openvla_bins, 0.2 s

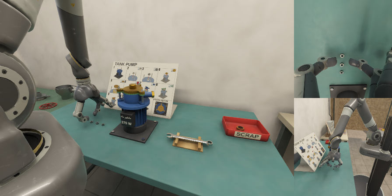R -280 96 712, 3 92 39, 41 -37 84, 32, tips 0 -29 158, 30 124 157, 0 26 161, -30 125 157. Camera 371, -2 -93 -36

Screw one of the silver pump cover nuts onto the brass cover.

127 134 130 128 138 132 35 128 133 129 128 128 128 128 124 128 128 128 128
